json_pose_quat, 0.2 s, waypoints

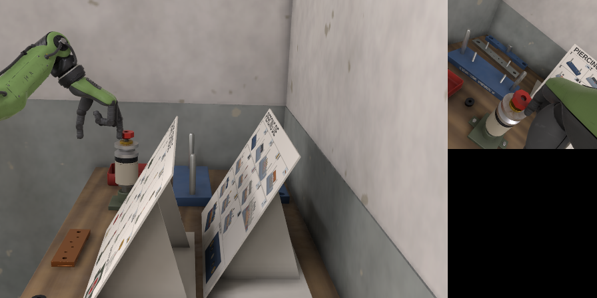R 427 -345 187, 0 0 -100, 67 -74 0, 52, tips 15 -1 125, 12 90 126, 6 43 74, -10 40 66. Base. Camera -557 -1368 518, 80 54 -25, 57 -82 3
{"arm": {"position": [0.427, -0.345, 0.187], "rotation": [0.001, 0.933, 0.360, 0.001], "gripper": 0.052, "thumb": [0.015, -0.001, 0.125], "index": [0.012, 0.090, 0.126], "middle": [0.006, 0.043, 0.074], "ring": [-0.010, 0.040, 0.066]}, "base": [0.000, 0.000, 0.000]}

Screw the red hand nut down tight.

{"arm": {"position": [0.439, -0.332, 0.187], "rotation": [0.001, 0.920, 0.392, 0.001], "gripper": 0.051, "thumb": [0.016, 0.000, 0.125], "index": [0.017, 0.087, 0.126]}, "base": [0.000, 0.000, 0.001]}
